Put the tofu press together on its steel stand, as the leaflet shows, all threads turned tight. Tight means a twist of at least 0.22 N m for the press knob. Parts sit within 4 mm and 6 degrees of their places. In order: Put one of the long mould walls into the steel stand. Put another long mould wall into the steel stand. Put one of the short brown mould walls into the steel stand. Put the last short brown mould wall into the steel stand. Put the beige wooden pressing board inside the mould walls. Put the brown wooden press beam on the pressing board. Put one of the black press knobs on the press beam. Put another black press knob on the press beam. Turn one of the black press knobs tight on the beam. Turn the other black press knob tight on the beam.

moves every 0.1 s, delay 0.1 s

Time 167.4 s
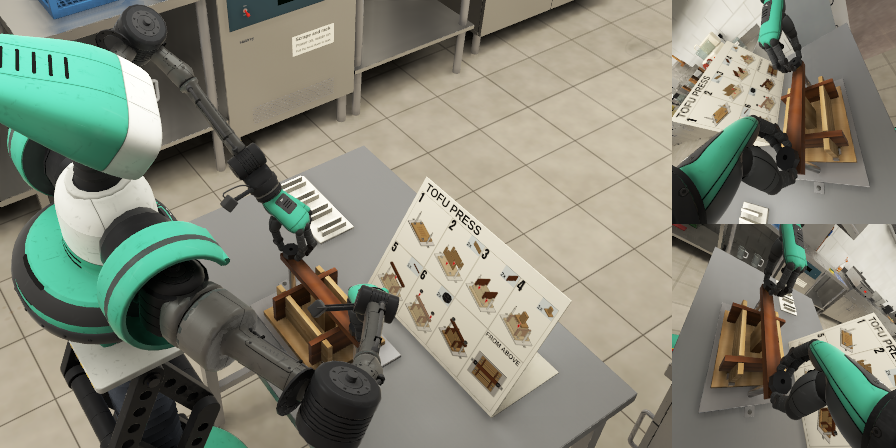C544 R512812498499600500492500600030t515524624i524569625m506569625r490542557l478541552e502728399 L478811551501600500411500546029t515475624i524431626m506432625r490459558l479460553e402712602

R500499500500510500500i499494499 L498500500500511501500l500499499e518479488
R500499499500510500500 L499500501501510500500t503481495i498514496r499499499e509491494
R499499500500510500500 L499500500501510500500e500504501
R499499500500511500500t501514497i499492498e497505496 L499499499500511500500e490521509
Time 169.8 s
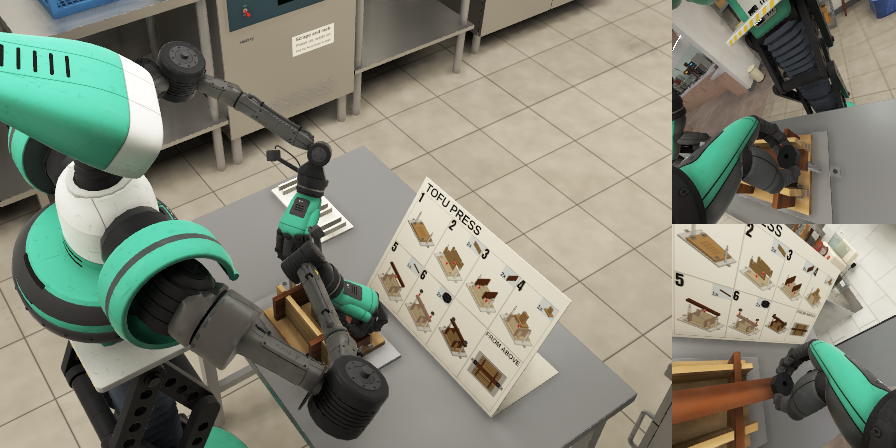C544 R512811499499600501600501497028t510525624i524565625m506570625r490543556l478542551e505749417 L479811551500600500543500590028t521474624i523429626m505433625r490457556l478458551e421728593

hold
L498499501501506500500t491482495
L498499501501513500500
L498499501501523500500t490482494
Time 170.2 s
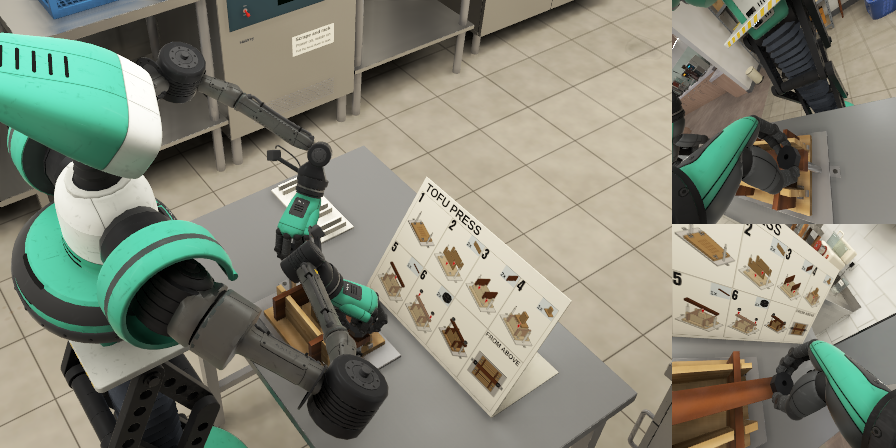C544 R512811499499600500600501496028t513525624i524566625m506571625r490543556l478542551e505749417 L478811551501600500545500589028t519475624i523430626m505433625r490457556l478458551e421728593

L498499502501535501500
L497499502501533501500e520497483
L497499503501518501500t489482494i501515496
L497499504502507500500
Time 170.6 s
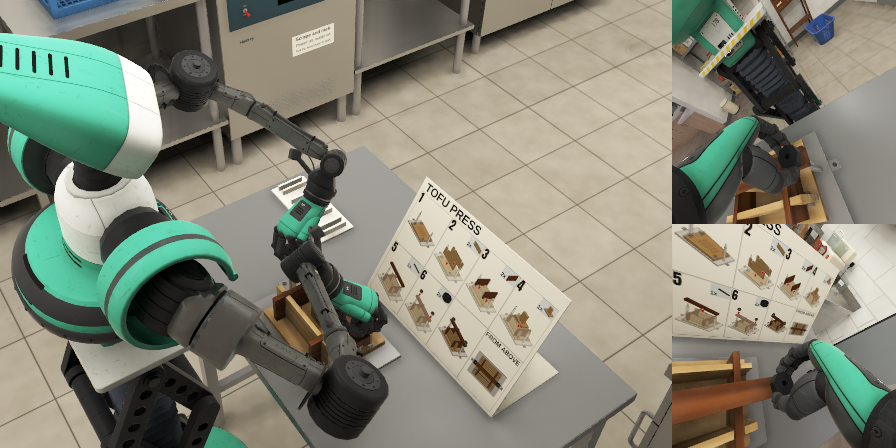C544 R512811499499600500600501496028t514525624i524566625m506570625r490543556l478542551e505749417 L479811550500600499575500566028t520475624i522429626m505435625r490457556l478458551e428729587

L497499504t488481494i500517495m502504498
hold
Lt494491498i499507499m501504499
Rt510517495i498493498m499489496 L500498500t504500500i500498501m499503500
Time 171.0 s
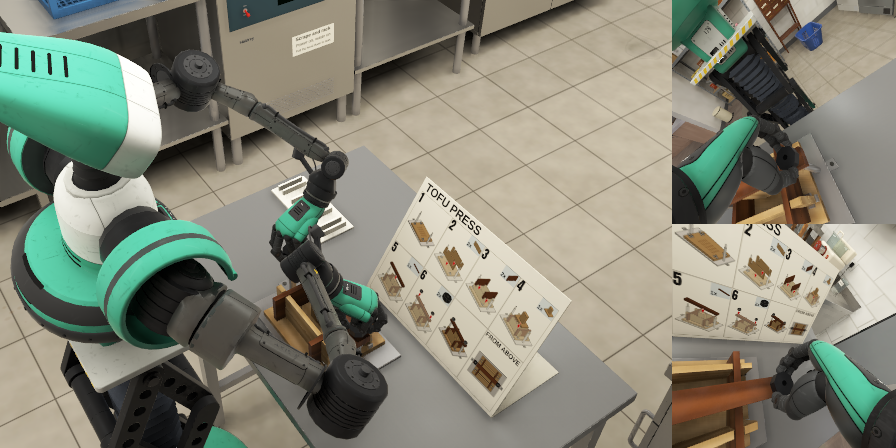C544 R512811499499600500600501496028t514526624i524567625m506571625r490543556l478542551e505749417 L478811551500600500578500562028t516475624i524432625m506431625r490457556l478458551e429729587

Lt504501500i500497500m499502499
L500497500t503502500i500496500m499502499
L500495500t501502500i500497500m499501499
L499492500t501503500i500496500m499500499
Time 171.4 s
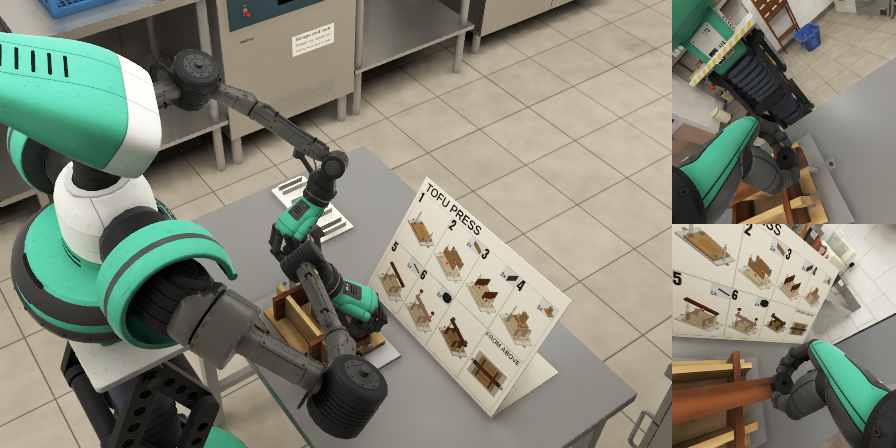C544 R512811499499600500600501496028t515525624i524567625m506571625r490543556l478542551e505749417 L478811551500600500579500561032t519476624i524429626m504430626r490457556l478458551e429728587

L498488502500498499500t499508500i500493500m501492499r500502503l500501503
L496483504500496497500t497511500i499490500m501486499r500503504
L493478507501495495500t496509500m502488500r500502507l501502506
L490475511501493493500i499496499m502495500l500501503
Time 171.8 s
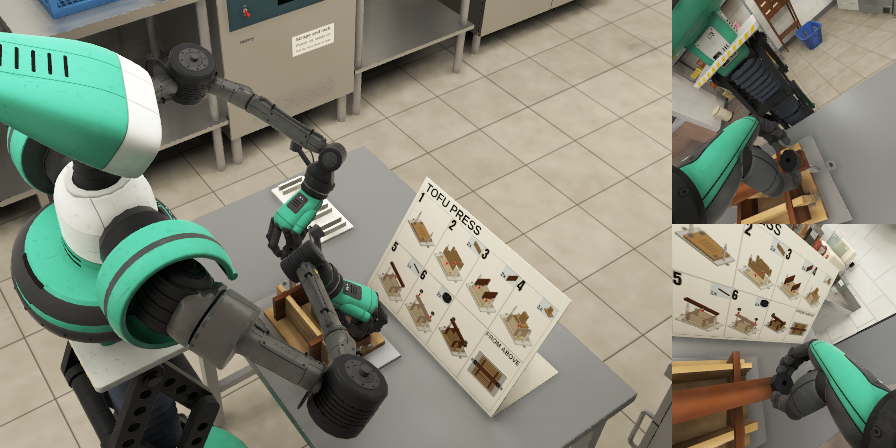C544 R512811499499600500600501496028t515525624i524567625m506571625r490543556l478542551e505749417 L477806552502600501577498563047t519484624i524421626m504423625r490459559l478459553e426726589

L487474514501490492500i500500499r500500504l500500503e467480522
L486475517502489491500l500500502
L486476517502489491500t499500500r500500502
L487478515502489491500r500500502
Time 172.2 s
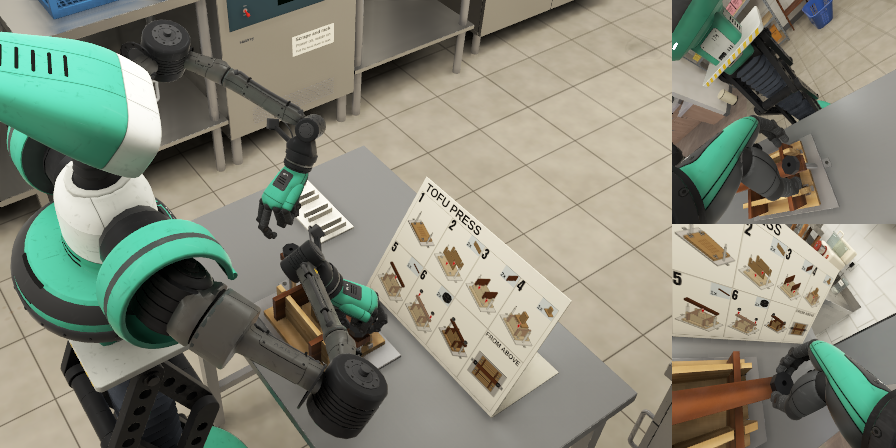C544 R512811499499600500600501496028t515525624i524567625m506571625r490543556l478542551e505748417 L473795559514599504568487573056t516489624i524418625m506417625r490460564l478460557e413718598

L488481512502491492500l501500501
L491485510502493494500
L494490506501495497500
L497495502l500501501
